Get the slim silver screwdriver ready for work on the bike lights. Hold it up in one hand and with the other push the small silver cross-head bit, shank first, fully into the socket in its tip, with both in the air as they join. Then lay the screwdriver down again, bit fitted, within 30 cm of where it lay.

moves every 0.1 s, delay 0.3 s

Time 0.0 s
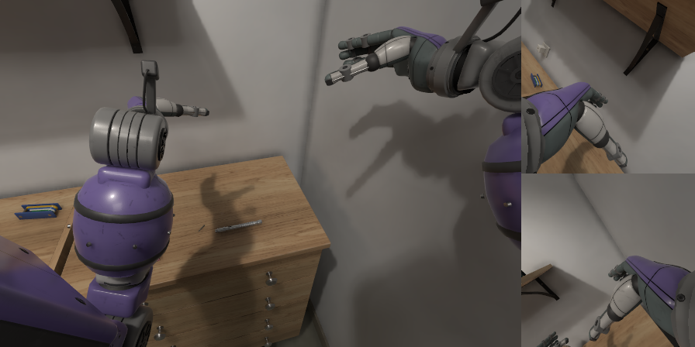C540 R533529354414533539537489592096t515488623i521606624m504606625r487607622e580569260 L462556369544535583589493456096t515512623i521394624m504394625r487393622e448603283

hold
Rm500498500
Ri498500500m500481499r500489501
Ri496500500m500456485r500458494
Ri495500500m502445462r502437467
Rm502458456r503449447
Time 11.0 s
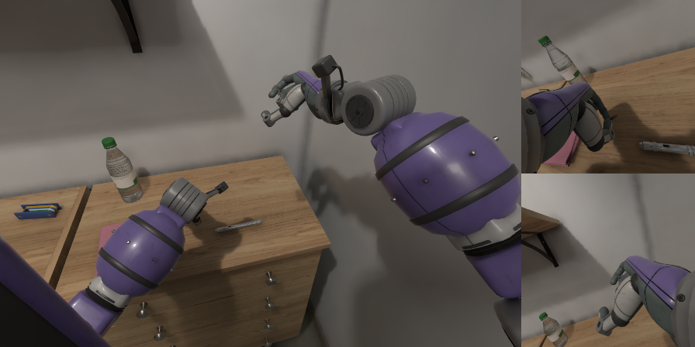C540 R502558369424559527517478596027t516516607i517573608m506544575r490540566e570557271 L456629364512598514564503423000t518461606i519449608m506457568r490459560e428600275

R487543498501494482500t500499500e487485508 L484463504506515501500
R489543496501494482500t500502500 L484466504507516501500
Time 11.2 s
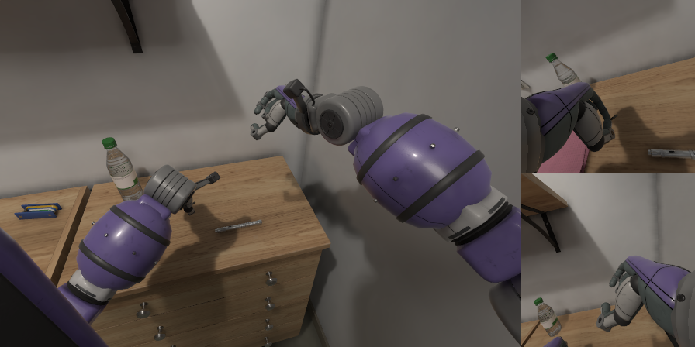C540 R496568370431568524509475597018t517523607i517569608m506544575r490540566e568552273 L454619365512598517556507417000t518461606i519449608m506457568r490459560e421597275

R490543495501494482500t500500499i500498499 L484468504507515501500
R491541495500494481500t501503499i501496499m500500498r500500498 L484467504507515501500
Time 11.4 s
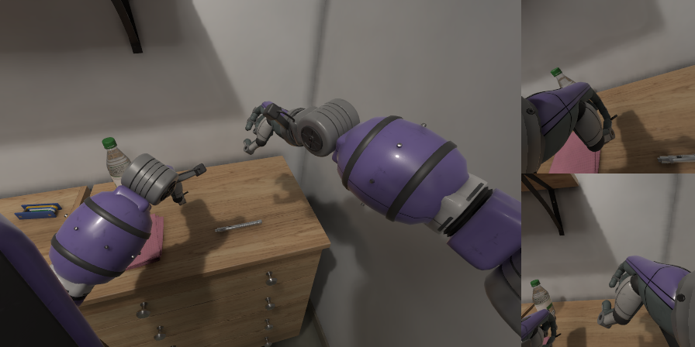C540 R493578370439577521501474597018t517523607i517568608m506544575r490540566e565549275 L450611366514597520547511412000t518461606i519449608m506457568r490459560e416593274

R492539495500495483500t500501500i500499500m500500499r501500500e480509502 L486470504506514501500
R493533495501496486500t500503499i500498499m500500499r500500499e482514500 L488475503505511501500
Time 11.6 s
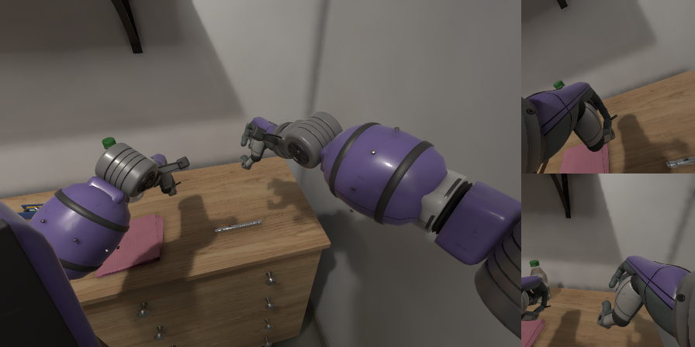C540 R491588369449584520493473596017t517524607i517568608m506544575r490540566e561550276 L447603367515596523535517408000t518461606i519449608m506457568r490459560e410590273

R494527496501497489500t500501500i499502500m500500501r500500501e485512499 L490481503504509501500
R495518497500498492500i500502500e488506500 L493487502503507501500
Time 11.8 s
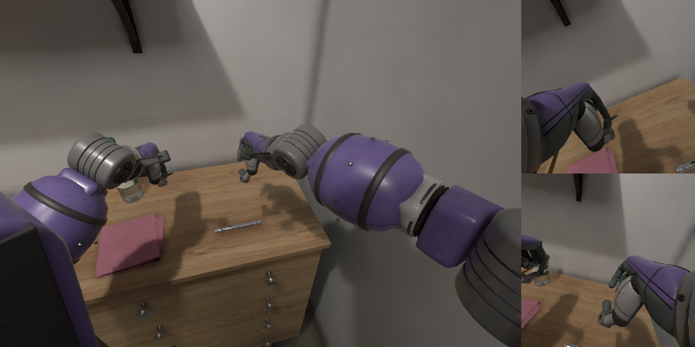C540 R490597368461590517485475596015t517525606i518566607m506544573r490540565e556551277 L443596368517595526525522406000t518461606i519449608m506457568r490459560e406586272

R498511498500498495500 L496493501
R499504499500499498500 L498497501
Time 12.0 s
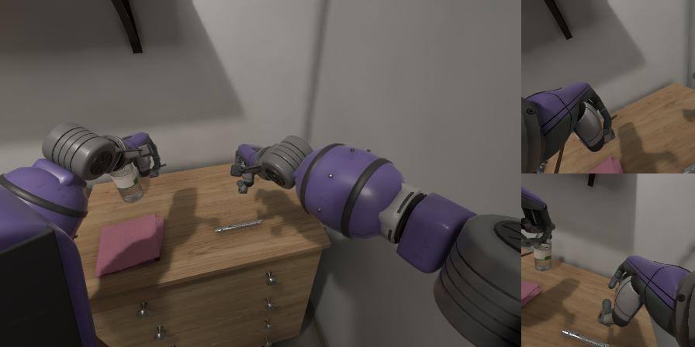C540 R489604367469594517480476595013t517527606i517565607m506544573r490540565e553554276 L441591369518594528517525405000t518461606i519449608m506457568r490459560e404584271

hold
L500500500
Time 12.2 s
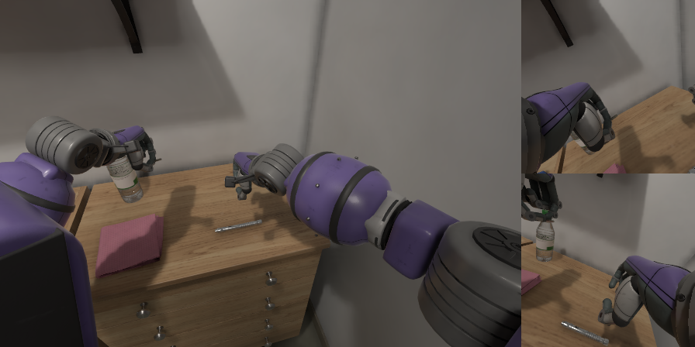C540 R488608366474595517477477595014t517527606i517567607m506544574r490540566e551555277 L440589369519594529513527405000t518461606i519449608m506457568r490459560e403583271

hold
R500504500 L500504500
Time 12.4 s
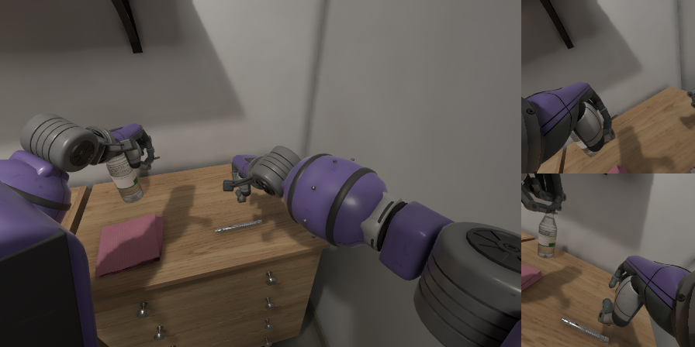C540 R488608366474595517477477595014t517527606i517568607m506544574r490540566e551555277 L440588369519594529513527405000t518461606i519449608m506457568r490459560e403583271

R500512500499500500500e502508503 L500511500e502510500
R499520499e507516507 L500519500499500501500e504520501
R499526499499500501500e510523508 L500525499e505527501
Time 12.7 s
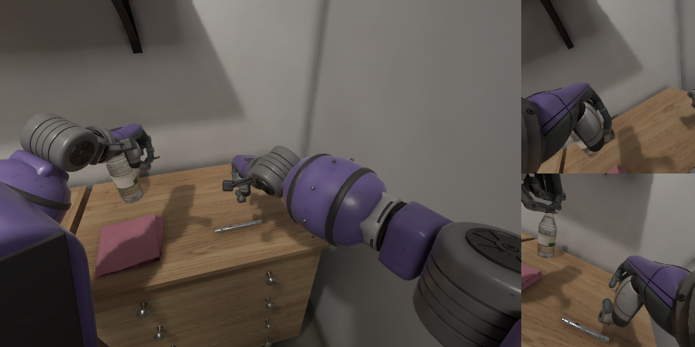C540 R488608366474595517477477595014t517527606i517568607m506544574r490540566e551555277 L439588369519594529513527405000t518461606i519449608m506457568r490459560e403583271

R500524501e508523507 L500525500e505528499
R500525500e507524506 L500525500e505527499
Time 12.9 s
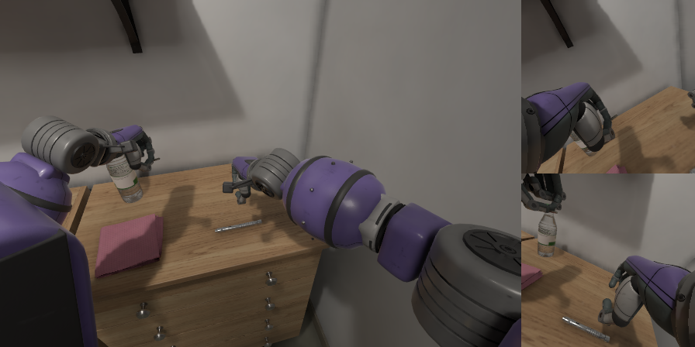C540 R489610364474595516477478595014t517527606i517568607m506544574r490540566e553556275 L441590367519594528512526404000t518461606i519449608m506457568r490459560e404585269

R500520500e507522505 L500520500e503524501
R500519500e506521505 L500520500e502523501
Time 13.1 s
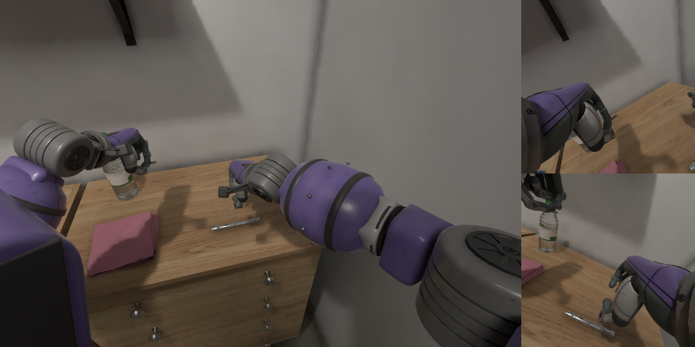C540 R484613361473595515477479595014t517527606i517568607m506544574r490540566e551559275 L436593364518594528513526404000t518461606i519449608m506457568r490459560e401589266

R500518501e505520505 L500519500e502522501
R500518501e505519504 L500518500e502522501
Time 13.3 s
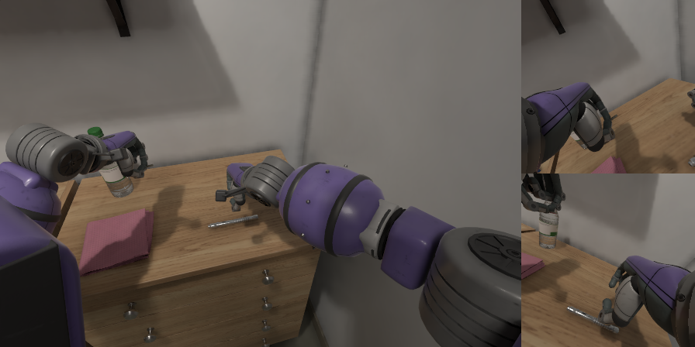C540 R480611362473595515476478595014t517527606i517568607m506544574r490540566e548557277 L431591365518594528513526404000t518461606i519449608m506457568r490459560e398587266

R500518500501500499500e505520504 L500519500500500499500e502523501
R501518500e505520504 L500519501e502523500
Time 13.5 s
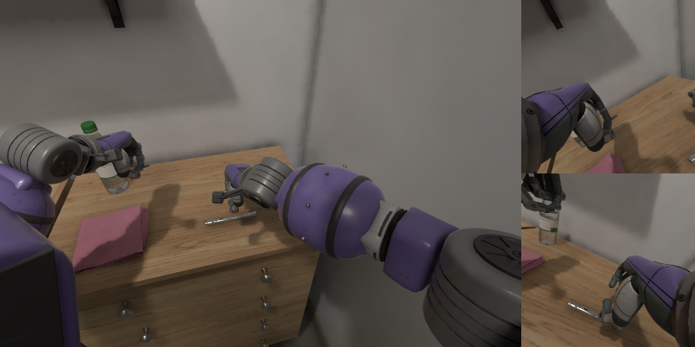C540 R482612359474595515477479595014t517527606i517568607m506544574r490540566e551558275 L434592362518594528513526404000t518461606i519449608m506457568r490459560e400588264

R501517501e504518503 L500518500e502522500
R500515501e504516504 L500514500501500500500e502520502
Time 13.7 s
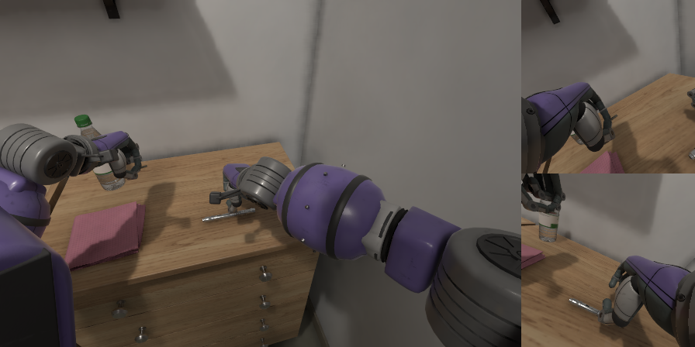C540 R476609356474595515476478595014t517527606i517568607m506544574r490540566e547555273 L428589359518594528514526404000t518461606i519449608m506457568r490459560e396587260

R500507501e504509503 L500507501e501515503
R500501500e502502502 Le501507502
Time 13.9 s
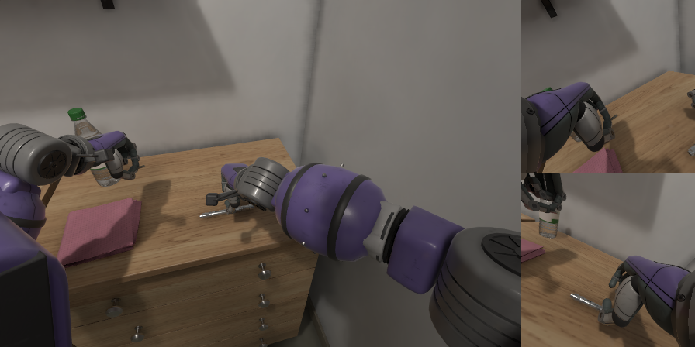C540 R477615352474595516475478594014t517527606i517568607m506544574r490540566e549561270 L429595354519594529514526405000t518461606i519449608m506457568r490459560e397593256

hold
R500501500500500500500
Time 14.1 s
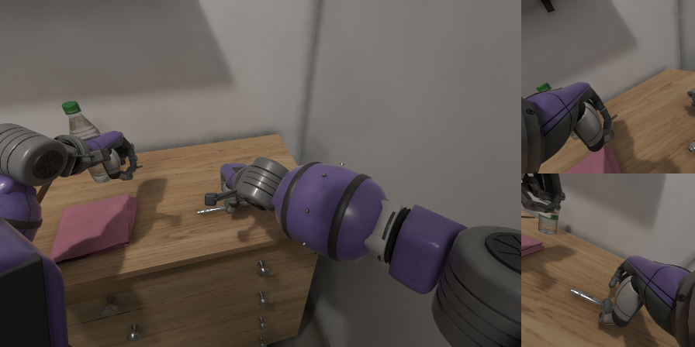C540 R482608355474595516476478595014t517527606i517568607m506544574r490540566e554554273 L433588358519594529514527405000t518461606i519449608m506457568r490459560e402587260

L500501500
hold
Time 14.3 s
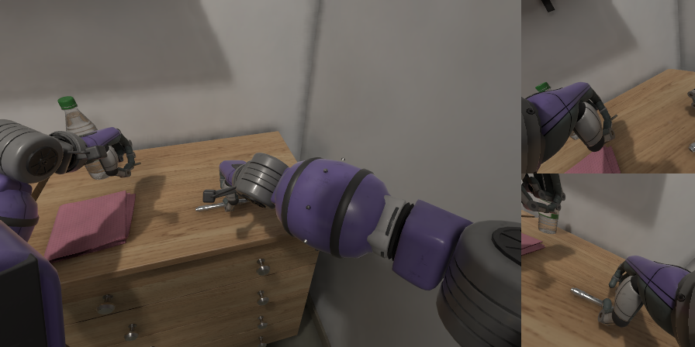C540 R480604354474595516476478594014t517527606i517568607m506544574r490540566e552550272 L432584356519594529513527405000t518461606i519449608m506457568r490459560e400584259

R498503499
R495507498
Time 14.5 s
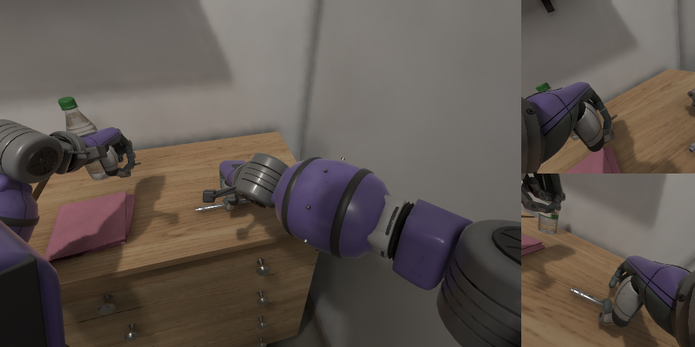C540 R480605354474595516476478594014t517527606i517568607m506544574r490540566e552550272 L431585356519594529513527405000t518461606i519449608m506457568r490459560e400584259

R495511498e495513497
R497512498e496516496
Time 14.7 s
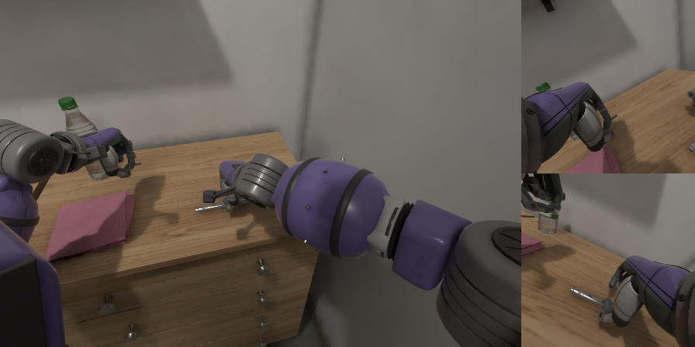C540 R480605354474595516476478594014t517527606i517568607m506544574r490540566e552551272 L432585356519594529513527405000t518461606i519449608m506457568r490459560e400584259

R498512499501500500500e496515496
R499510500e496512496
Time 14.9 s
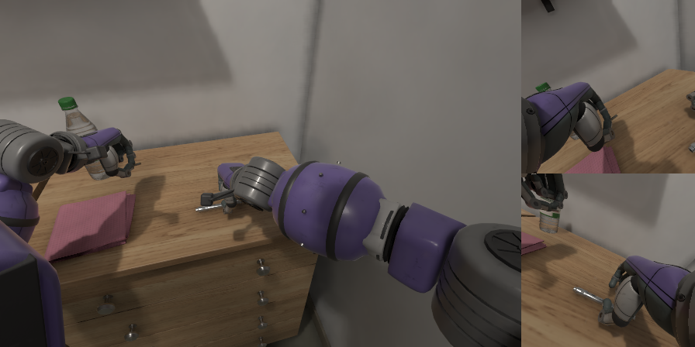C540 R478607353474595516476478594014t517527606i517568607m506544574r490540566e551553272 L431585356519594529513527405000t518461606i519449608m506457568r490459560e400584259

R500508500e497510497
R500507500e498509497
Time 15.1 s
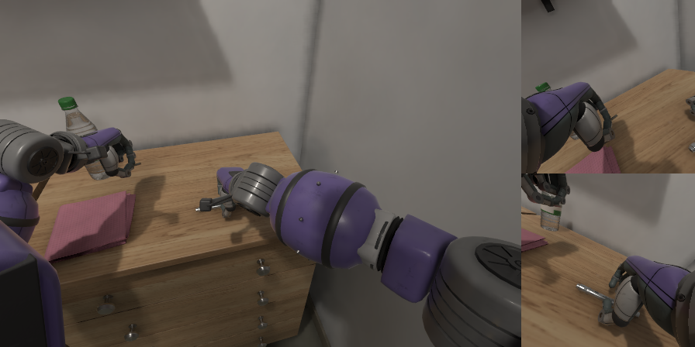C540 R478610353474595516476477594014t517527606i517568607m506544574r490540566e550556271 L432585356519594529513527405000t518461606i519449608m506457568r490459560e400584259

R500504500e498507498
hold
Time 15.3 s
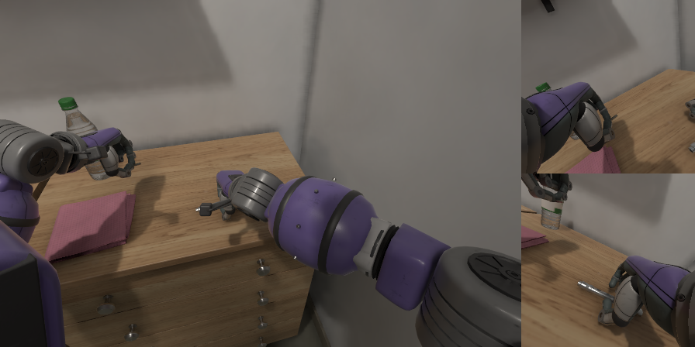C540 R478612353474595517476477594014t517527606i517568607m506544574r490540566e549558270 L431585357519594529513527405000t518461606i519449608m506457568r490459560e400584259

hold
Rt500499501
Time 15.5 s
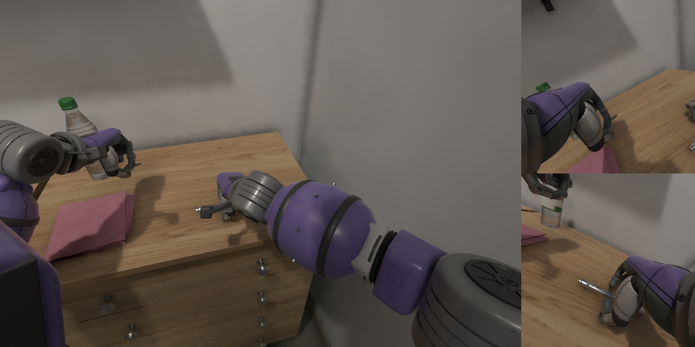C540 R478612353474595517476477594014t517527606i517568607m506544574r490540566e549560270 L432585356519594529513527405000t518461606i519449608m506457568r490459560e400584259

hold
Rt500504501i500495501
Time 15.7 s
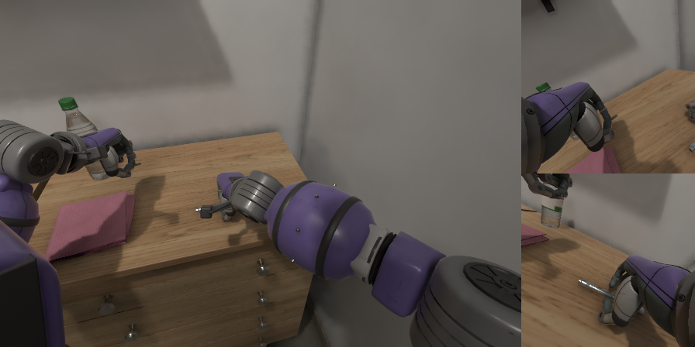C540 R478612353474595517476477594014t517527606i517568607m506544574r490540566e549560270 L432585357519594529513527405000t518461606i519449608m506457568r490459560e400584259

hold
Rt500505500i500495500
R500502500500500500500i501494499
Ri501494499
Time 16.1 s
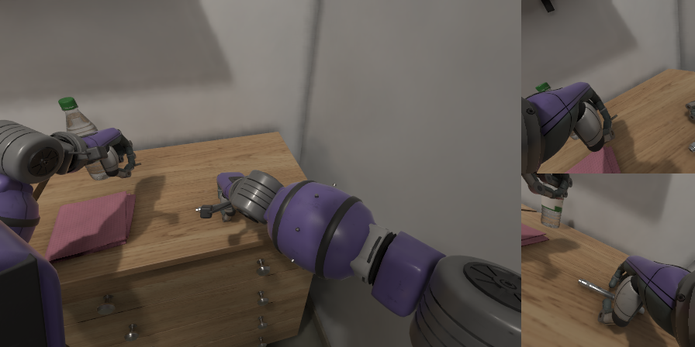C540 R478612353474595516476477594012t517527607i517566608m506544574r490540566e549560270 L432585356519594529513527405000t518461606i519449608m506457568r490459560e400584259

Rt500502500i501495500
Rt500503499i500495500
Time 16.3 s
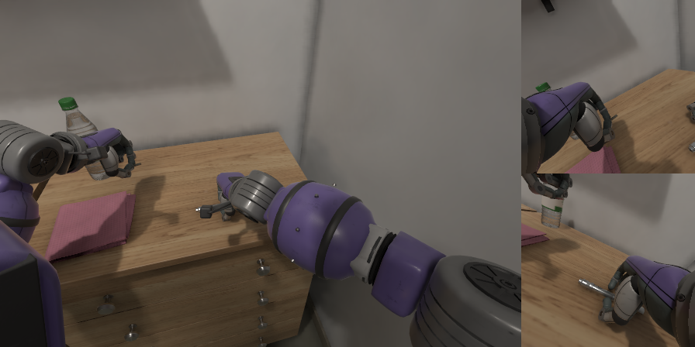C540 R478612353474595516476477594008t517530607i518563608m506544574r490540566e549560270 L431585357519594529513527405000t518461606i519449608m506457568r490459560e400584259

Rt500504499i500495500
Rt500504500i500495500
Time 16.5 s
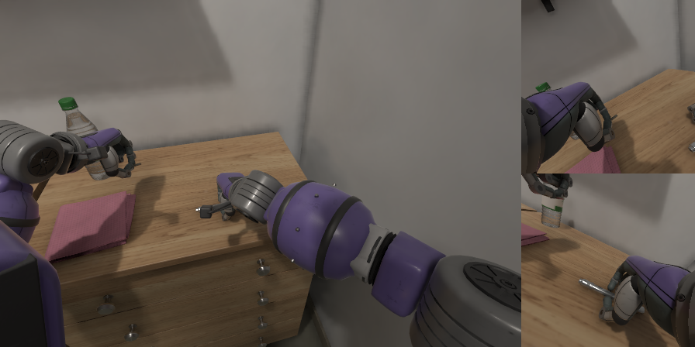C540 R478612353475595516476478594005t517531607i518559608m506544574r490540566e549560270 L432585357519594529513527405000t518461606i519449608m506457568r490459560e400584259

Rt501502499i501497498
Rt501508496i502491494m500500498r500501498
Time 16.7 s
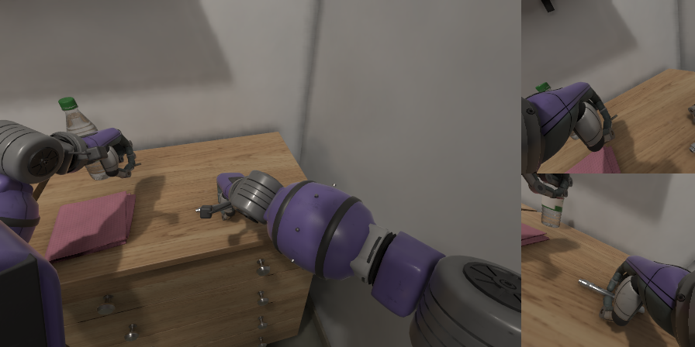C540 R478613353475595516476477594002t517533607i518557608m506544574r490540566e549560270 L432585357519594529513527405000t518461606i519449608m506457568r490459560e400584259

Rt502514492i503486490m500500497r500500497
Rt502516491i503485489m500500497
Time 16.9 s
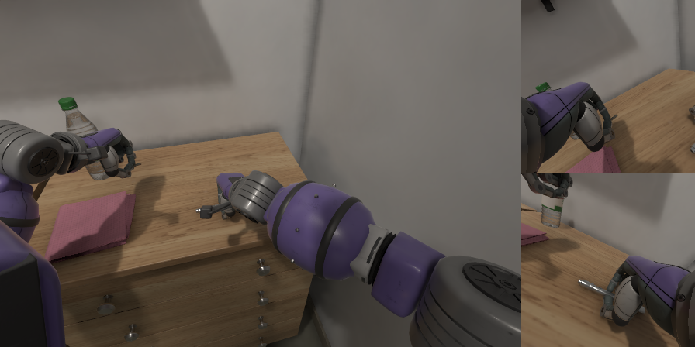C540 R478613353475595516476477594001t517534607i518556609m506544574r490540566e549560269 L432585356519594529513527405000t518461606i519449608m506457568r490459560e400584259

Rt502517491i504483489m500500497r500500497
Rt501515492i503484490m500500497r500500497
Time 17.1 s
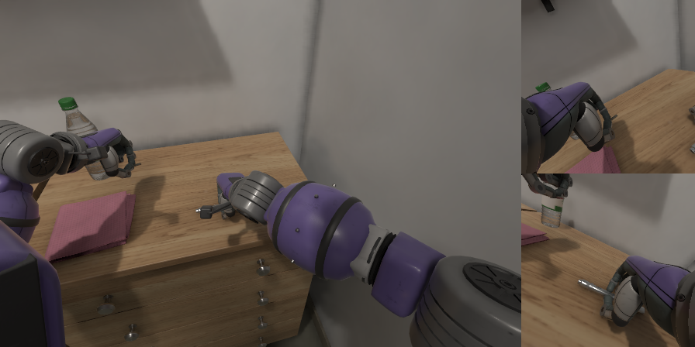C540 R478613353474595516476477594001t518534606i519556608m506544573r490541565e549560269 L432585357519594529513527405000t518461606i519449608m506457568r490459560e400584259

Rt501511495i502488494m500500497
Rt501508496i502491495m500500497r500500497
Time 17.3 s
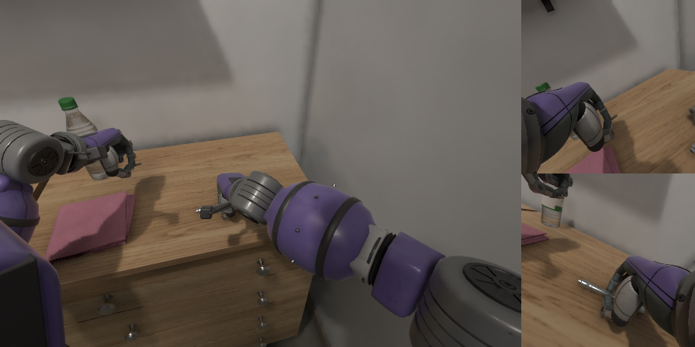C540 R478613353474595516476477594001t518534606i519556608m506544571r490540563e549560269 L432585356519594529513527405000t518461606i519449608m506457568r490459560e400584259

Rt501509496i502490494m500500497
Rt501511495i502489493m500500497r500501497
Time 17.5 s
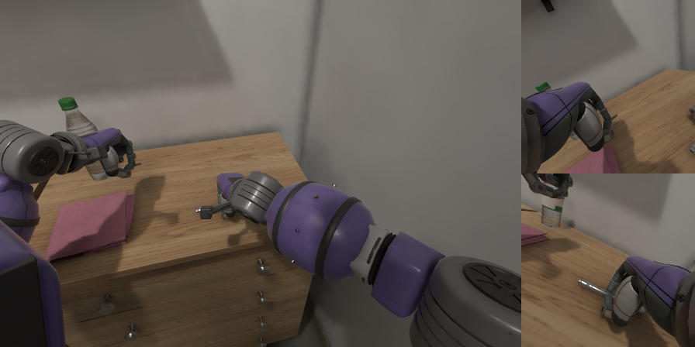C540 R478613353474595516476477594001t518534606i519556609m506544569r490540561e549560269 L432585356519594529513527405000t518461606i519449608m506457568r490459560e400584259

R500497500t501513493i502487491m500500497 L501500500499501499500t500496498i501504498
R500491501t501515492i503485490r500501498 L504498501497502498500t500493496i501507496m500499499r500499499
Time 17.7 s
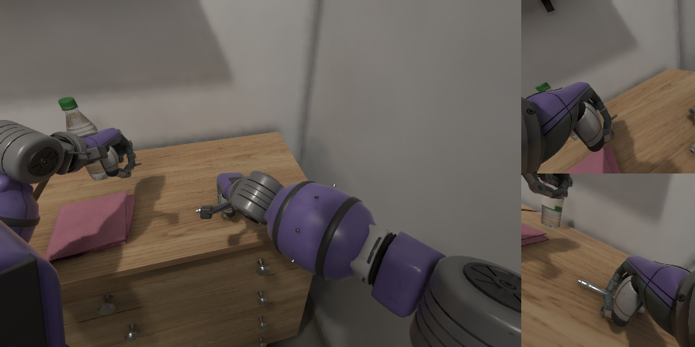C540 R478613353474595516476477594001t518534607i519556609m506544567r490540559e549560269 L432585356519594529513527405000t518461606i519449608m506457568r490459560e400584259

R501483502501500500500t501514492i503486490m500501498r500501498 L508496502494502496500m500499498r500499498
R501475503502499500500t501509495i502490493m500501498 L512496503492503494500t501492496m500500497r500499497
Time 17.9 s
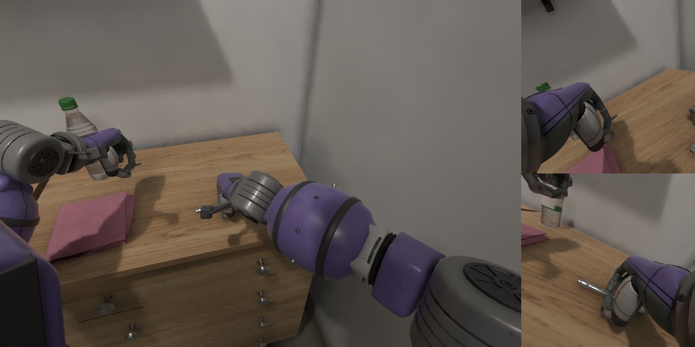C540 R478612353474595516476477594001t518534607i518556609m506544565r490541558e549560270 L432585356519594529513527405000t518461606i519449608m506457568r490459560e400584259

R503468505503499500500t501508496i502491494r500501499 L515495504489504493500m500500497
R505461510506499500500r500501500 L520493505486506491500r500499498
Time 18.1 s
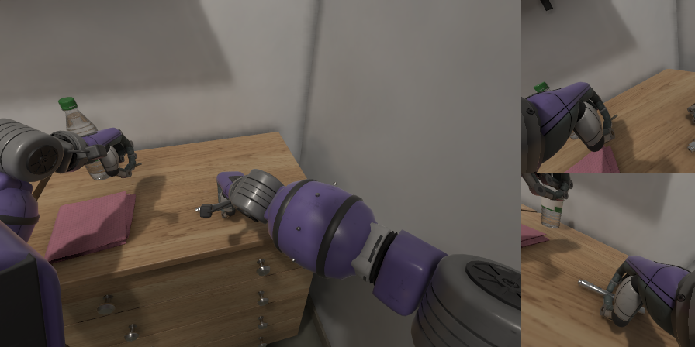C540 R478610353474595517476477594001t518534607i519555609m506544564r490542557e550558270 L433584357521594526512524404000t518461606i519449608m506456567r490458559e399583262

R507459514508499500500 L522492505485506490500i502508495m500499498
R509461518510498500500 L522492505485506490500
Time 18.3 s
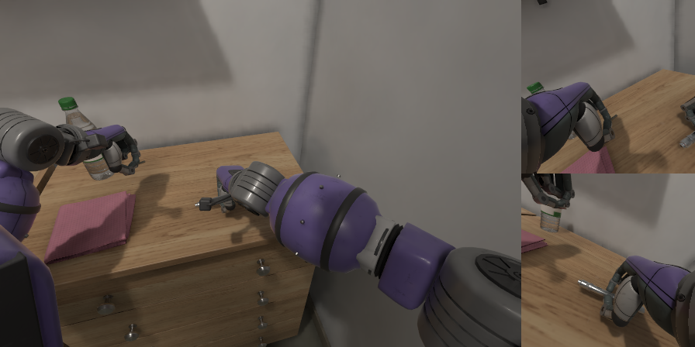C540 R478604354474595518475475594001t518534607i519555609m506545563r490542556e552555271 L436584357527594519511517402000t518461606i519449608m506456565r490458557e398580266

R510463521512498500500 L522492505485506490500i502507495
R511464524514498500500 L523492506485506490500t501491495i502509494
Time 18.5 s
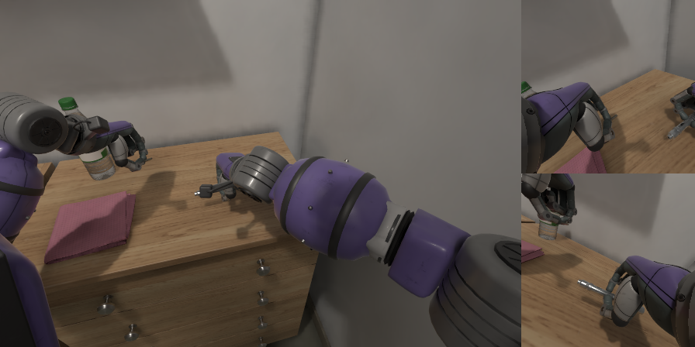C540 R480595357474594523475471592001t518534607i520555609m506545562r490543556e554551272 L441582358534594507507505400000t518461606i519449608m506456564r490457556e398576273

R507469521514498500500 L523494506486505491500i502508495
R501475515512498500500 L521495506488505492500t501490494i502510493
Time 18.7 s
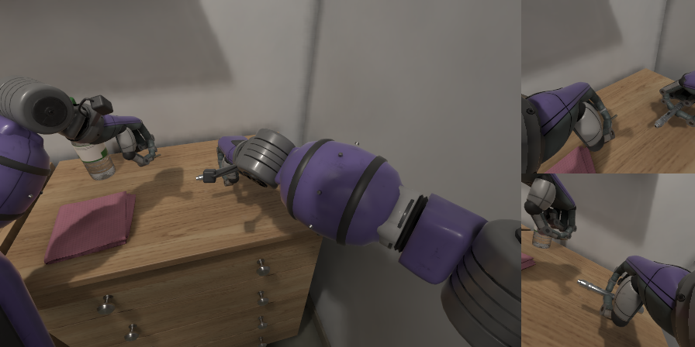C540 R482587361474592530473464589001t518534607i520555609m506545562r490543556e555548272 L446580358541591495503493400000t518461606i519449608m506455563r490457556e398572279

R494484508510498500500 L517497506491504493500t501488493i502511492
R489495501507499501500 L513499505493502495500t502487492i503513491
